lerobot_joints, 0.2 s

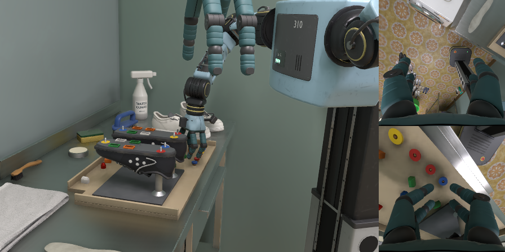R joints 79 92 -126 132 52 -53 -56, 275 -330 960, 8 3 -100, -32 95 0, 28, tips 19 -22 131, 19 22 131, -19 23 131, -19 -22 131. L joints -11 129 20 93 -52 93 -75, 430 388 1361, 0 0 -100, 0 -100 0, 112, tips 19 66 131, 19 -66 131, -19 -66 131, -19 66 131. Torso joints 889. Base. Camera 574 853 1413, -23 -93 -28, -97 23 3
{"right_j1.pos": 79.1, "right_j2.pos": 92.0, "right_j3.pos": -125.6, "right_j4.pos": 132.0, "right_j5.pos": 51.6, "right_j6.pos": -52.8, "right_j7.pos": -56.3, "right_grip.pos": 25, "right_thumb_x.pos": 18.6, "right_thumb_y.pos": -22.1, "right_thumb_z.pos": 131.3, "right_index_x.pos": 18.6, "right_index_y.pos": 22.5, "right_index_z.pos": 131.0, "right_middle_x.pos": -18.6, "right_middle_y.pos": 22.5, "right_middle_z.pos": 131.0, "right_ring_x.pos": -18.6, "right_ring_y.pos": -22.5, "right_ring_z.pos": 131.0, "left_j1.pos": -10.9, "left_j2.pos": 128.5, "left_j3.pos": 20.4, "left_j4.pos": 92.9, "left_j5.pos": -51.9, "left_j6.pos": 93.3, "left_j7.pos": -75.0, "left_grip.pos": 100, "left_thumb_x.pos": 18.6, "left_thumb_y.pos": 66.1, "left_thumb_z.pos": 131.0, "left_index_x.pos": 18.6, "left_index_y.pos": -66.1, "left_index_z.pos": 131.0, "left_middle_x.pos": -18.6, "left_middle_y.pos": -66.1, "left_middle_z.pos": 131.0, "left_ring_x.pos": -18.6, "left_ring_y.pos": 66.1, "left_ring_z.pos": 131.0, "t1.pos": 889.0, "forward.pos": 0.0, "left.pos": 0.0, "turn_left.pos": 0.0}

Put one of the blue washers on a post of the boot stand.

{"right_j1.pos": 77.6, "right_j2.pos": 89.0, "right_j3.pos": -126.7, "right_j4.pos": 129.8, "right_j5.pos": 49.7, "right_j6.pos": -50.5, "right_j7.pos": -53.6, "right_grip.pos": 25, "right_thumb_x.pos": 18.6, "right_thumb_y.pos": -22.1, "right_thumb_z.pos": 131.3, "right_index_x.pos": 18.6, "right_index_y.pos": 22.7, "right_index_z.pos": 130.6, "right_middle_x.pos": -18.6, "right_middle_y.pos": 22.7, "right_middle_z.pos": 130.6, "right_ring_x.pos": -18.6, "right_ring_y.pos": -22.7, "right_ring_z.pos": 130.6, "left_j1.pos": -11.0, "left_j2.pos": 128.6, "left_j3.pos": 20.4, "left_j4.pos": 92.9, "left_j5.pos": -51.9, "left_j6.pos": 93.3, "left_j7.pos": -75.1, "left_grip.pos": 100, "left_thumb_x.pos": 18.6, "left_thumb_y.pos": 66.1, "left_thumb_z.pos": 131.0, "left_index_x.pos": 18.6, "left_index_y.pos": -66.1, "left_index_z.pos": 131.0, "left_middle_x.pos": -18.6, "left_middle_y.pos": -66.1, "left_middle_z.pos": 131.0, "left_ring_x.pos": -18.6, "left_ring_y.pos": 66.1, "left_ring_z.pos": 131.0, "t1.pos": 889.0, "forward.pos": -0.1, "left.pos": -0.1, "turn_left.pos": 0.0}
